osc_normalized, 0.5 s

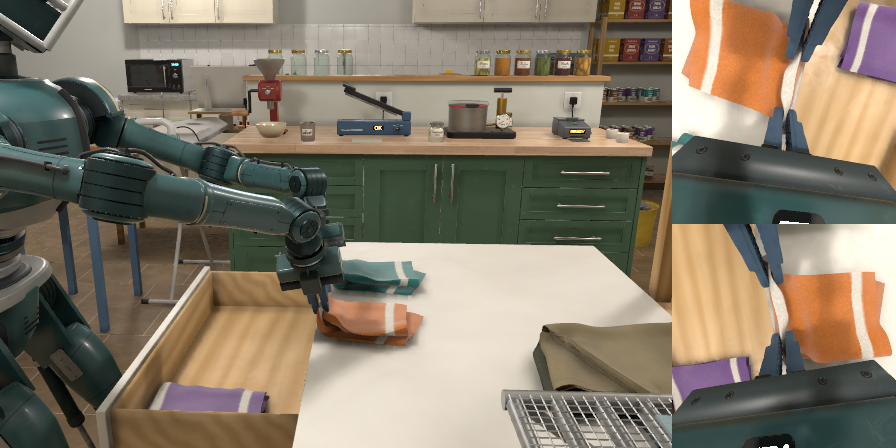R 586 -48 852, 15 41 -90, 99 2 17, 7. L 586 39 853, 16 -31 -94, -99 0 -17, 7. Base. Camera 662 -1088 1312, -4 96 -28, 100 4 0

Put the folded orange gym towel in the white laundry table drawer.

[-0.162, 0.179, -0.001, -0.008, 0.022, -0.068, 0.87, -0.131, 0.171, 0.001, 0.007, 0.011, -0.075, 0.92, 0.000, 0.000, 0.000]
